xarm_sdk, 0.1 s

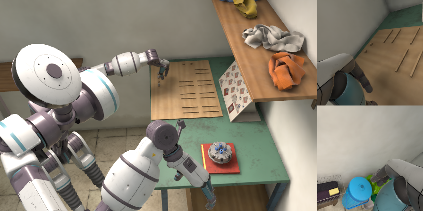R 687 100 458, 0 1 -100, 100 0 0, 119, tips 21 -14 152, 30 130 154, 6 130 155. L -121 869 79, -1 -1 -100, 19 -98 1, 10, tips 21 -37 153, 23 -80 155, 9 -54 93. Base. Camera 959 -336 1351, -50 52 -69, 75 66 -4
right.set_servo_cartesian([686.5, 99.9, 458.4, 180.0, -0.3, 90.1])
right.set_gripper_position(850)
right.move_thumb(21.3, -13.6, 151.9)
right.move_index(29.9, 129.6, 153.6)
right.move_middle(5.8, 130.3, 154.5)
left.set_servo_cartesian([-121.3, 869.2, 79.4, 179.4, 0.8, 11.2])
left.set_gripper_position(70)
left.move_thumb(21.3, -36.7, 153.2)
left.move_index(23.2, -79.5, 154.6)
left.move_middle(8.9, -54.4, 92.9)
base.move(0.0, 0.0, 0.0)

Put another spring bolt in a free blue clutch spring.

right.set_servo_cartesian([686.6, 100.1, 457.9, 180.0, -0.3, 90.1])
right.move_thumb(21.2, -13.5, 151.9)
left.set_servo_cartesian([-171.2, 890.2, 74.0, 179.9, 1.1, 13.4])
left.set_gripper_position(67)
left.move_thumb(21.4, -36.6, 153.2)
left.move_index(22.7, -79.5, 154.6)
left.move_middle(8.9, -54.5, 92.3)
